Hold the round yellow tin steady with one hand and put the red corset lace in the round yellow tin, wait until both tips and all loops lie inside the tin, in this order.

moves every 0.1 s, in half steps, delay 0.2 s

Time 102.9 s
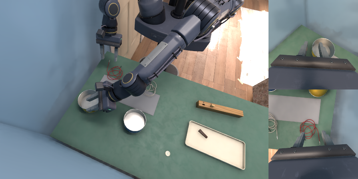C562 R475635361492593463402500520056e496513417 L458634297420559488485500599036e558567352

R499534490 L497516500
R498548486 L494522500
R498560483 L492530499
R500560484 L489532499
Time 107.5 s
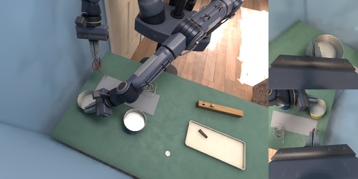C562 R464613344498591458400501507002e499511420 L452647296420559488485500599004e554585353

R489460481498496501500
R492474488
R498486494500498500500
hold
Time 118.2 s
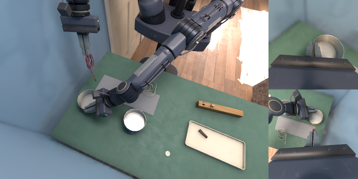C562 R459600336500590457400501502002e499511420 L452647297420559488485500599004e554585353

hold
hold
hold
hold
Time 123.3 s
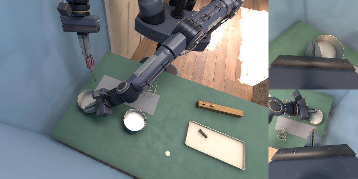C562 R459600336500590457400501502002e499511420 L452647297420559488485500599004e554585353

R503484479498496501500
R502482469497494500500
R500482460
R496482450497494500500
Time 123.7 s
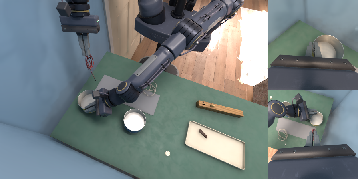C562 R460598333500590456400500500002e499511419 L452647297420559488485500599004e554585353

R495482443497494500500
R495490443497494500500
R496498447498496501500
R497510454498496501500
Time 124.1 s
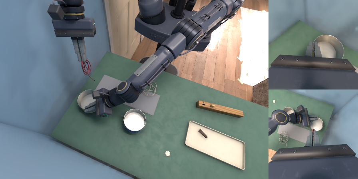C562 R459594323502589455400501496002e498515412 L452647297420559488485500599004e554585353

R498522459498496501500
R499534469
R499542477497498500500
R499550487
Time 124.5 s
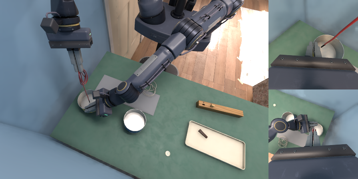C562 R458596314503589455400500494002e497521403 L452647297420559488485500599004e554585353

R499560493
R496566498
R489564499
R476564500
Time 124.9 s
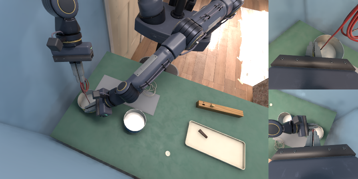C562 R457607309504589454400501492002e494525398 L452647297420559488485500599004e554585353

R467562499
R473558500
R487556501
R501556502
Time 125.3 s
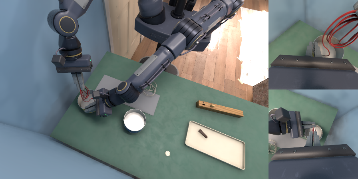C562 R452621309504589454400501492002e489532394 L452647296420559488485500599004e554585353

R508556503
R511556504
R510552502
R511548501
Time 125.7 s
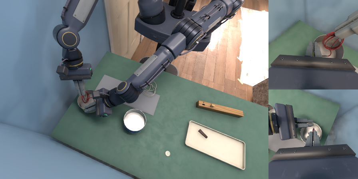C562 R451633309504589454400501492002e486538391 L452647296420559488485500599004e554585353

R511540501
R507532502
R505524503
R506514500
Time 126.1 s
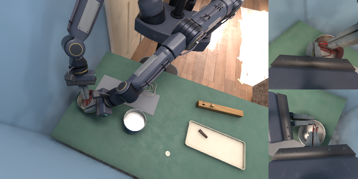C562 R453643309504589454400501492002e484542388 L452647296420559488485500599004e554585353

R506508500
R503504500
hold
hold
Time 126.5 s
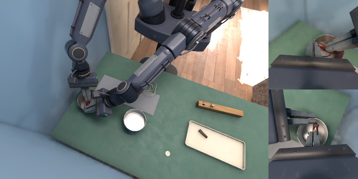C562 R453647309504589454400501492002e483544387 L452647296420559488485500599004e554585353

hold
hold
hold
R501496502
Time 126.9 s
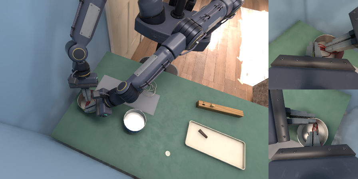C562 R453648309504589454400501492002e483545387 L452647296420559488485500599004e554585353

hold
hold
hold
hold
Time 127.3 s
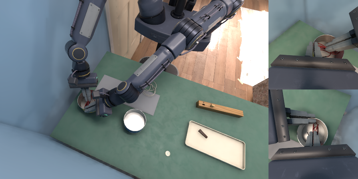C562 R453647309504589454400501492002e483544387 L452647296420559488485500599004e554585353

hold
hold
hold
hold
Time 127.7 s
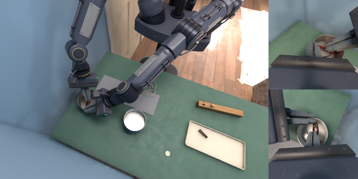C562 R453647309504589454400501492002e483544387 L452647296420559488485500599004e554585353

hold
hold
hold
hold
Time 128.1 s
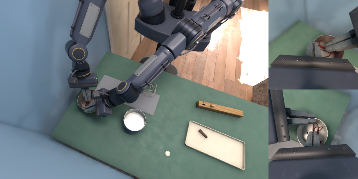C562 R453647309504589454400501492002e483544387 L452647296420559488485500599004e554585353

hold
hold
hold
hold
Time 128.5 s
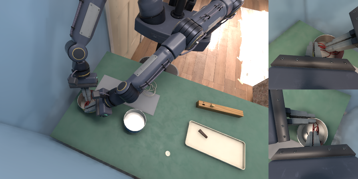C562 R453647309504589454400501492002e483544387 L452647296420559488485500599004e554585353

hold
hold
hold
hold
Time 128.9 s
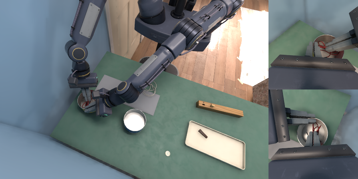C562 R453647309504589454400501492002e483544387 L452647296420559488485500599004e554585353

hold
hold
hold
hold
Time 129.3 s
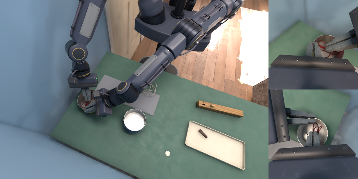C562 R453647309504589454400501492002e483544387 L452647296420559488485500599004e554585353

hold
hold
hold
hold
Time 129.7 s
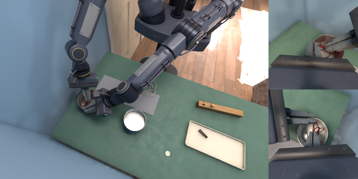C562 R453647309504589454400501492002e483544387 L452647296420559488485500599004e554585353

hold
hold
hold
hold
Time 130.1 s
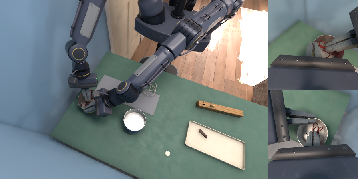C562 R453647309504589454400501492002e483544387 L452647296420559488485500599004e554585353

hold
hold
hold
hold
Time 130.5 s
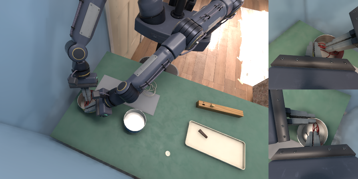C562 R453647309504589454400501492002e483544387 L452647296420559488485500599004e554585353

hold
hold
hold
hold
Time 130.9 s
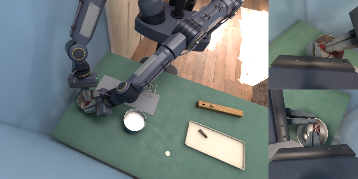C562 R453647309504589454400501492002e483544387 L452647296420559488485500599004e554585353

hold
hold
hold
hold
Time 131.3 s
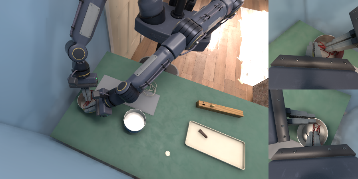C562 R453647309504589454400501492002e483544387 L452647296420559488485500599004e554585353

hold
hold
hold
hold
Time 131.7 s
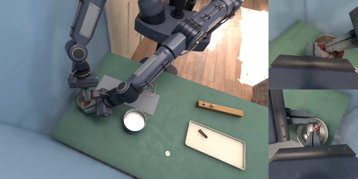C562 R453647309504589454400501492002e483544387 L452647296420559488485500599004e554585353

hold
hold
hold
hold
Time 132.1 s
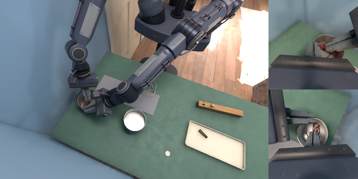C562 R453647309504589454400501492002e483544387 L452647296420559488485500599004e554585353

hold
hold
hold
hold
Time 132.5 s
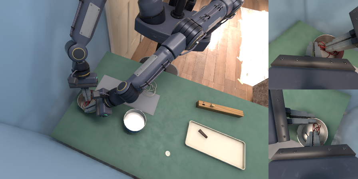C562 R453647309504589454400501492002e483544387 L452647296420559488485500599004e554585353

hold
hold
hold
hold
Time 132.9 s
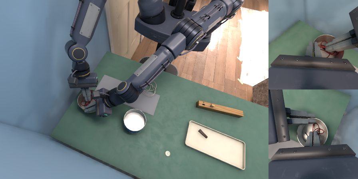C562 R453647309504589454400501492002e483544387 L452647296420559488485500599004e554585353

hold
hold
hold
hold
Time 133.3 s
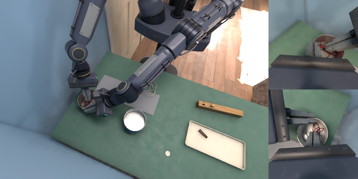C562 R453647309504589454400501492002e483544387 L452647296420559488485500599004e554585353

hold
hold
hold
hold
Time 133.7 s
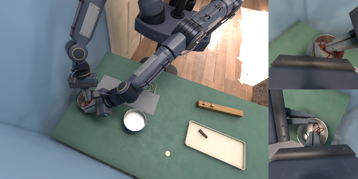C562 R453647309504589454400501492002e483544387 L452647296420559488485500599004e554585353

hold
hold
hold
hold
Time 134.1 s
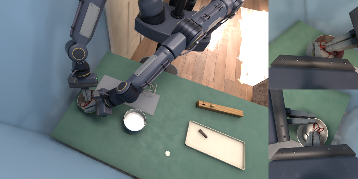C562 R453647309504589454400501492002e483544387 L452647296420559488485500599004e554585353

hold
hold
hold
hold
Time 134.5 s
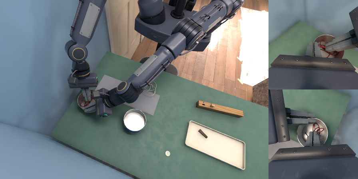C562 R453647309504589454400501492002e483544387 L452647296420559488485500599004e554585353

hold
R501498502500500500522
hold
hold
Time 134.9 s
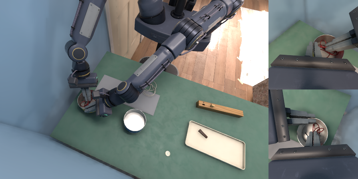C562 R453647309504589454400501492002e483544387 L452647296420559488485500599004e554585353

hold
hold
hold
R503494503
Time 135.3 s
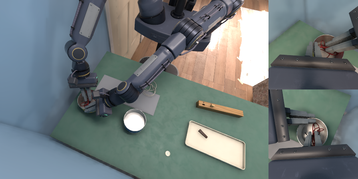C562 R453647309504589454400501492016e483544387 L452647296420559488485500599004e554585353

R501488504
R501478507
R503464513
R503450521500500500506
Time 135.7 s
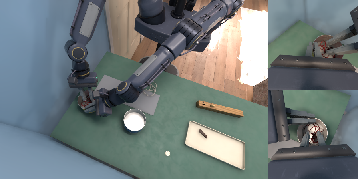C562 R453647309504589454400501492024e483544388 L452647296420559488485500599004e554585353

R501436531
R497430545501500502521
R496426559
R500428567500500500536
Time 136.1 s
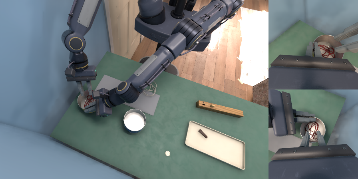C562 R453637313504589454400501492024e485536392 L452647296420559488485500599004e554585353

R497432566
R498444555
R499460541
R503478524
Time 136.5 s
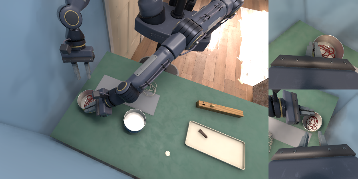C562 R452623326504588453400500493038e487524405 L452647297420559488485500599004e554585353

R504488510
hold
R501498502
hold
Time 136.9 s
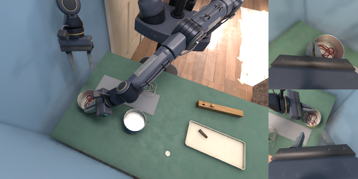C562 R451617332504589454400500492060e488520410 L452647297420559488485500599004e554585353

L504498502500500500525
hold
hold
hold
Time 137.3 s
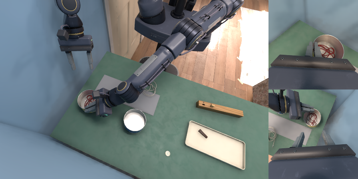C562 R451617332504589454400500492060e488520410 L452647297420559488485500599004e554585353

hold
hold
hold
hold
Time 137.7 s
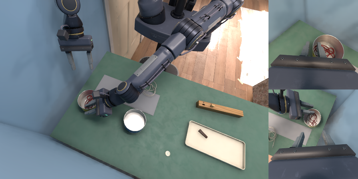C562 R451617332504589454400500492060e488520410 L453647296420559488485500599029e554585353

L503494503
L504488502
L510478502
L517464504
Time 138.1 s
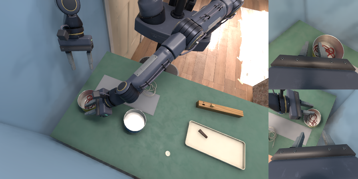C562 R451617332504589454400500492060e488520410 L452647296420559488485500599029e554585353

L525450504498500501508
L538438507
L552430508500500500519
L563422511
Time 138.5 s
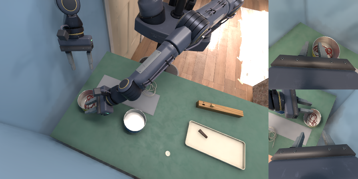C562 R451617332504589454400500492060e488520410 L455641297420559488485500599029e556575352

L567424513500500500511
L563432511
L556442509
L541460507
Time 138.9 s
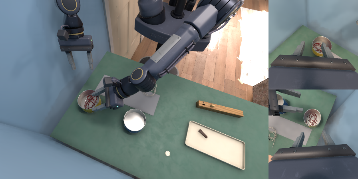C562 R451617332504589454400500492060e488520410 L465628298420558488485500599055e567554350

L525476504
L510490502
hold
hold
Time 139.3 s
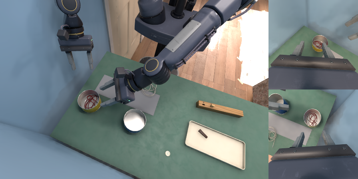C562 R451617332504589454400500492060e488520410 L474617300420558487485500599059e574544351

hold
hold
hold
hold
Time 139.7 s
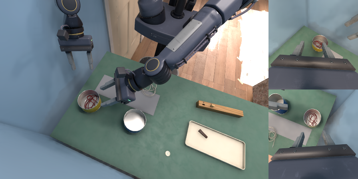C562 R451617332504589454400500492060e488520410 L475617300420558488485500599059e574544351

hold
hold
hold
hold
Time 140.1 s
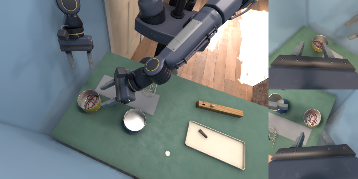C562 R451617332504589454400500492060e488520410 L475617300420558488485500599059e574544351

hold
hold
hold
hold
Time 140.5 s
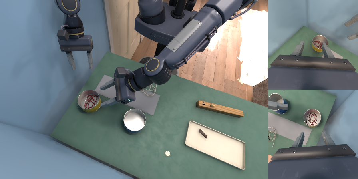C562 R451617332504589454400500492060e488520410 L475617300420558488485500599059e574544351

hold
hold
hold
hold
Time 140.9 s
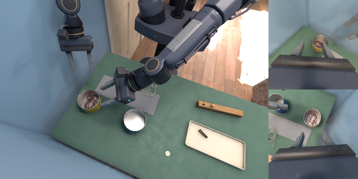C562 R451617332504589454400500492060e488520410 L475617300420558488485500599059e574544351

done
